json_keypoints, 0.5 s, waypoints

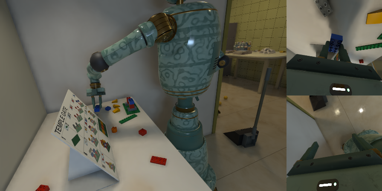R 26 -335 732, -34 -30 -89, -62 78 -3, 110. L 462 355 850, -23 29 -93, -77 -63 -1, 30. Base. Camera -290 874 1240, 55 -75 -37, -83 -56 -8
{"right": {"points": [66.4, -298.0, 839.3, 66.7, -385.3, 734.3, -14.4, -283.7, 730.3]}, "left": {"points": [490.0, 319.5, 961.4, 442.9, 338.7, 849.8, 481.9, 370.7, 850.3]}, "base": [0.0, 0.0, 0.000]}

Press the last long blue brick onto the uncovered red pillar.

{"right": {"points": [66.4, -298.2, 839.3, 66.7, -385.4, 734.3, -14.4, -283.8, 730.2]}, "left": {"points": [456.8, 139.8, 996.9, 409.5, 154.2, 885.7, 436.3, 184.7, 885.6]}}
